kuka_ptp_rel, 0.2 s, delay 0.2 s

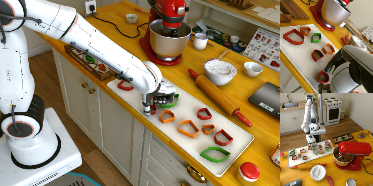R joints 24 2 130 43 39 -100, 524 -85 942, 0 -1 -100, 91 41 0, 25, tips 21 34 177, 21 99 178, 9 62 105, -14 57 94, -30 56 84. Torso joints 501. Base. Camera 39 -600 1649, 47 58 -67, 81 -58 6

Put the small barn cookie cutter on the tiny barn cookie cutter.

GRIP(13.1)
SET_thumb({thumb_x -0.3, thumb_y 1.2, thumb_z 0.0})
SET_index({index_x 0.2, index_y -1.9, index_z 0.2})
